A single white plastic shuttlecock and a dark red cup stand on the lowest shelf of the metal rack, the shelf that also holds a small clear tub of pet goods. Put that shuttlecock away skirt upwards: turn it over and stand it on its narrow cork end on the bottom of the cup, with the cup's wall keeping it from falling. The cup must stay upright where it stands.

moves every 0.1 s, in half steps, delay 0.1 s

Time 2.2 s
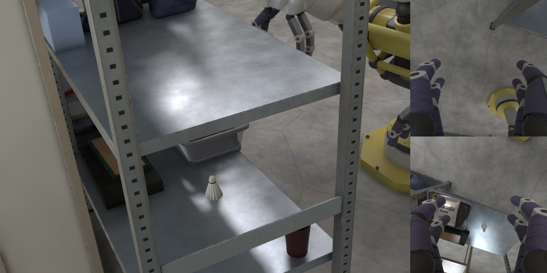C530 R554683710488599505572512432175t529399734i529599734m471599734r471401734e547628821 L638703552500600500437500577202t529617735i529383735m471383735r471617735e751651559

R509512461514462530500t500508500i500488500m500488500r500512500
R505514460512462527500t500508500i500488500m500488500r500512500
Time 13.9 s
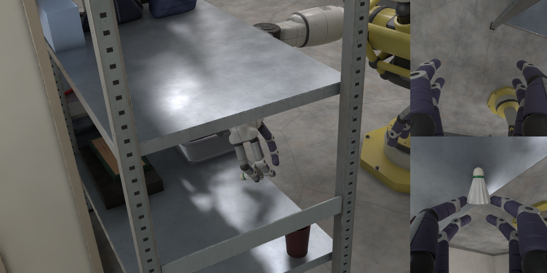C530 R529763637538592487534499594059t529459735i529543735m471535733r471465733e544691756 L638703552500600500437500577202t529617735i529383735m471383735r471617735e751651559

R500452438486536474500
R502448431484536474500
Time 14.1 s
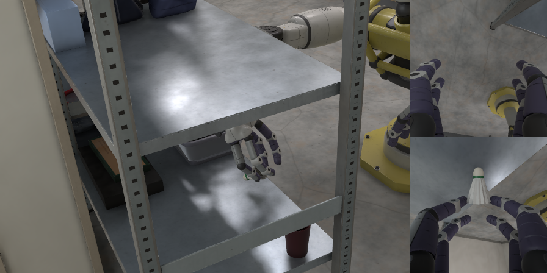C530 R529758630545586478545499589059t529459735i529543735m471535733r471465733e547692753 L638703552500600500437500577202t529617735i529383735m471383735r471617735e751651559

R503444425479534475500
R505446417477536474500
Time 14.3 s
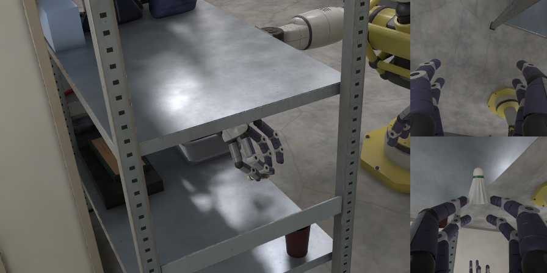C530 R530752622550581468556499583059t529459735i529543735m471535733r471465733e548693751 L638703552500600500437500577202t529617735i529383735m471383735r471617735e751651559

R508448414475536476500
R510446406473536477500
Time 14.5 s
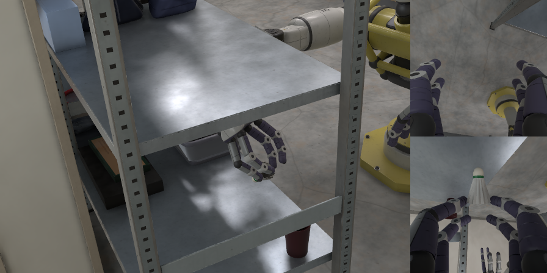C530 R531746613552573456566498575059t529459735i529543735m471535733r471465733e548695751 L638703552500600500437500577202t529617735i529383735m471383735r471617735e751651559

R513446400470536479500
R516450397470536481500
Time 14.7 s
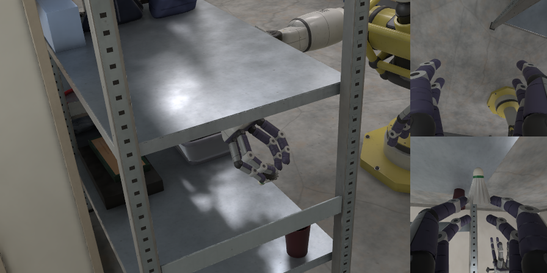C530 R532740603551565444574499567059t529459735i529543735m471535733r471465733e547697752 L638703552500600500437500578202t529617735i529383735m471383735r471617735e751651558

R518454395468538480500
R520460396467538482500e480544532
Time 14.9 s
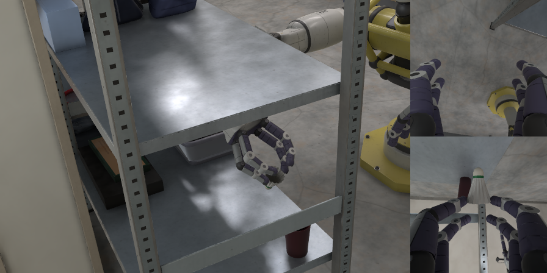C530 R534735591548556432582499557059t529459735i529543735m471535733r471465733e546699753 L638703552500600500437500577202t529617735i529383735m471383735r471617735e751651559

R524468399466538486500e482548531
R527474402464538487500e487552522
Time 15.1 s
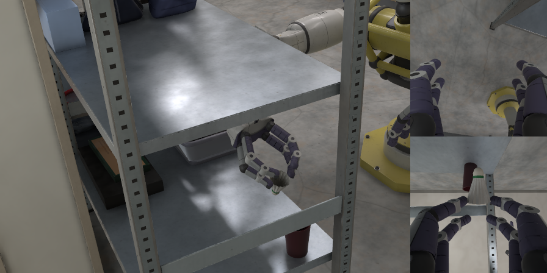C530 R536731580542546422589499547059t529459735i529543735m471535733r471465733e545703754 L638703552500600500437500578202t529617735i529383735m471383735r471617735e751651558

R527484410463540489500e489554520
R525490420465538492500
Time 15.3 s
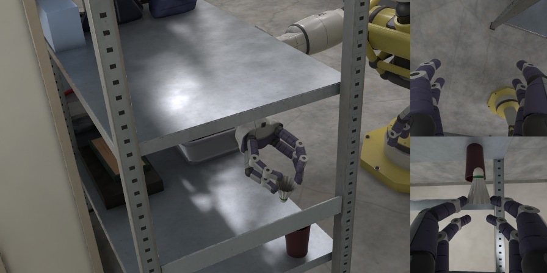C530 R538728569533535412594500535059t529459735i529543735m471535733r471465733e545707755 L638703552500600500437500577202t529617735i529383735m471383735r471617735e751651559

R525496436471534493500
R519500453476528496500
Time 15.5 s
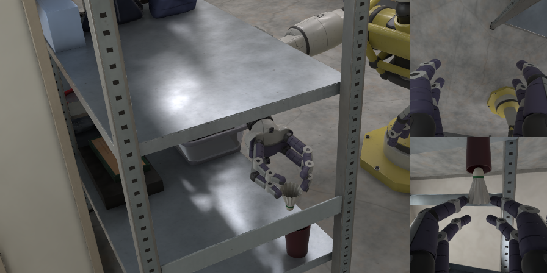C530 R540727561522525406597500523059t529459735i529543735m471535733r471465733e545711756 L638703552500600500437500577202t529617735i529383735m471383735r471617735e751651559

R515500471482520498500
R510502482488512499500
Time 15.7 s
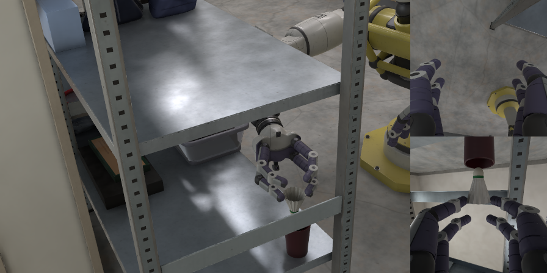C530 R542726556513518402599500513059t529459735i529543735m471535733r471465733e545712755 L638703552500600500437500577202t529617735i529383735m471383735r471617735e751651559

R506502493
hold
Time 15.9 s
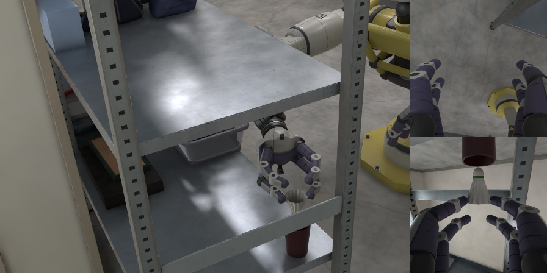C530 R542726555510514401600500510059t529459735i529543735m471535733r471465733e545712755 L638703552500600500437500577202t529617735i529383735m471383735r471617735e751651559

hold
hold
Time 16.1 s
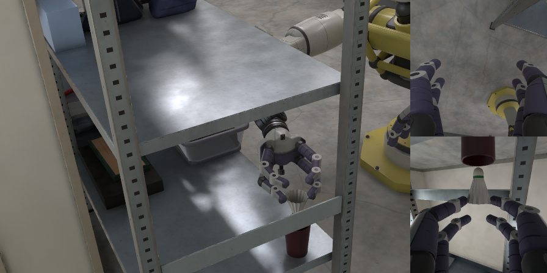C530 R542726555510514401600500510059t529459735i529543735m471535733r471465733e545713755 L638703552500600500437500577202t529617735i529383735m471383735r471617735e751651559

R500512498
R500526498
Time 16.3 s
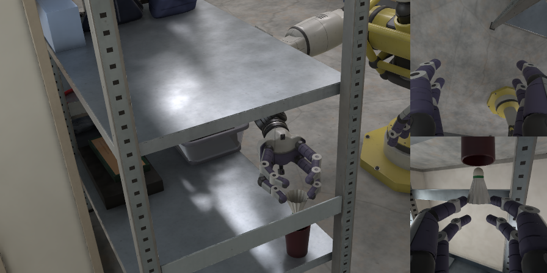C530 R542726555510514401600500510059t529459735i529543735m471535733r471465733e545713755 L638703552500600500437500577202t529617735i529383735m471383735r471617735e751651559

R500542498
R500550498
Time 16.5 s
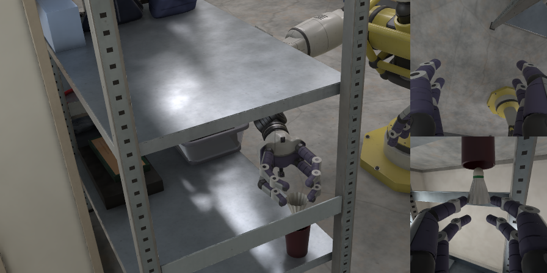C530 R542730554510515402599500510059t529459735i529543735m471535733r471465733e546715755 L638703552500600500437500577202t529617735i529383735m471383735r471617735e751651559

R502552499
R500554498
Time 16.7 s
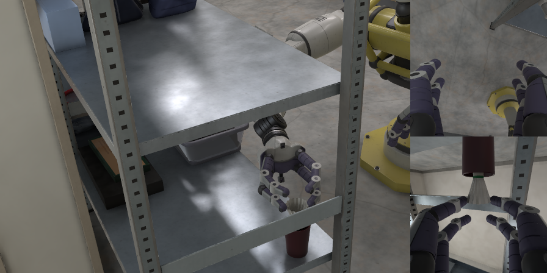C530 R543735554510514402599500510059t529459735i529543735m471535733r471465733e547719754 L638703552500600500437500577202t529617735i529383735m471383735r471617735e751651558

R500550500
R500542500498502500500
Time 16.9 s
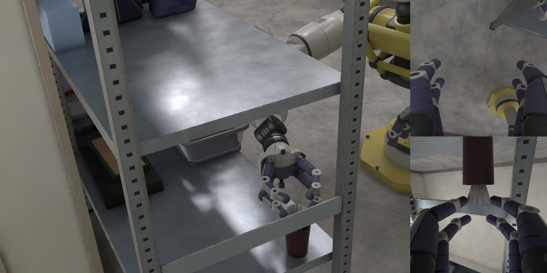C530 R543741554510514402599500510059t529459735i529543735m471535733r471465733e548724754 L638703552500600500437500577202t529617735i529383735m471383735r471617735e751651559

R500528500
R500518500
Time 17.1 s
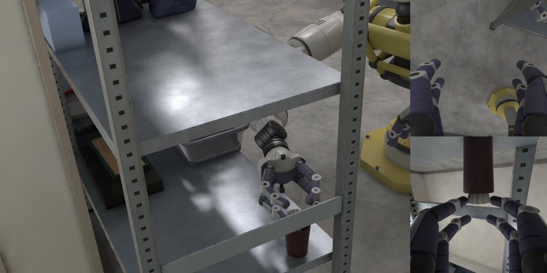C530 R543745554510514401600500510059t529459735i529543735m471535733r471465733e549729754 L638703552500600500437500577202t529617735i529383735m471383735r471617735e751651558

R498510500
R500504500
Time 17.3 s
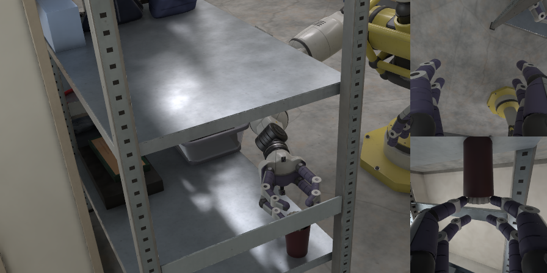C530 R543746554509513401600500510059t529459735i529543735m471535733r471465733e550731754 L638703552500600500437500577202t529617735i529383735m471383735r471617735e751651559

hold
hold
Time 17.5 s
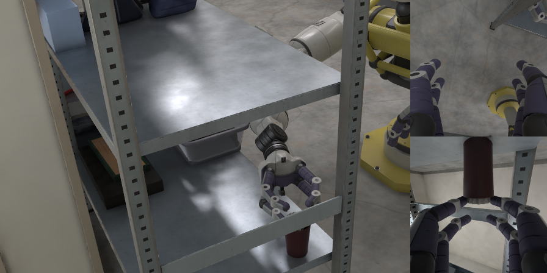C530 R543747554509513401600500510059t529459735i529543735m471535733r471465733e550731754 L638703552500600500437500577202t529617735i529383735m471383735r471617735e751651559

R498498500t500504499i500494499
R500496500t500501500i500498500
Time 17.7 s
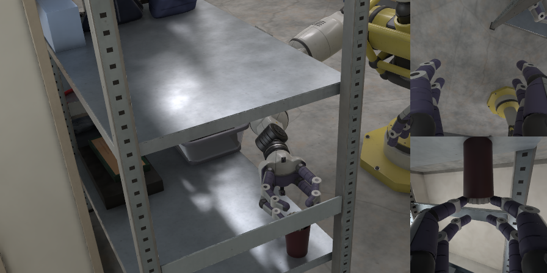C530 R543746554509513401600500509059t529459735i529543735m471535733r471465733e550731754 L638703552500600500437500577202t529617735i529383735m471383735r471617735e751651558

R503484505t500499500i500501500m500501500r500499500
R508470510t500497500i500503500m500504500r500496500
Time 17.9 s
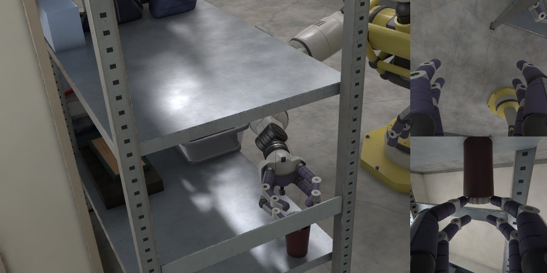C530 R543746554509513401600500509060t529458735i529543735m471535733r471465733e550731754 L638703552500600500437500577202t529617735i529383735m471383735r471617735e751651558

R518454527t500495500i500505500m500506500r500494500
R533450545502498500500t500485500i500514500m500518501r500483501
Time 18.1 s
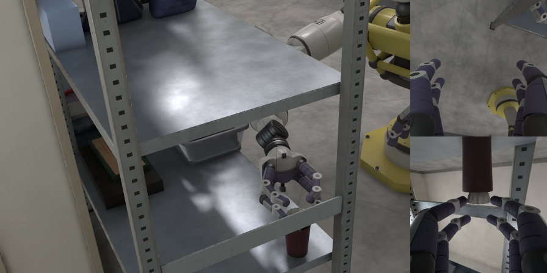C530 R544742556509513401600500509063t529456735i529545735m471537733r471463733e548727755 L638703552500600500437500577202t529617735i529383735m471383735r471617735e751651558

R543456561t500489500i500510500r500485501
R551464572m500513501r500488501
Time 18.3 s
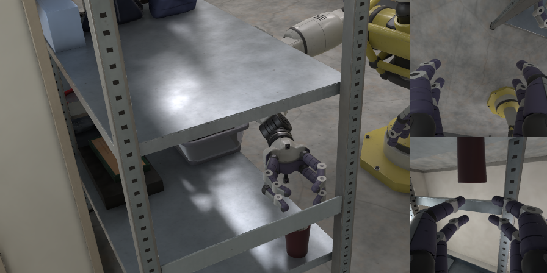C530 R547737561508513401600500508079t529448735i529552735m471546734r471454734e543717760 L638703552500600500437500577202t529617735i529383735m471383735r471617735e751651559

R559470582t500500499i500501499
R562474586e483370556
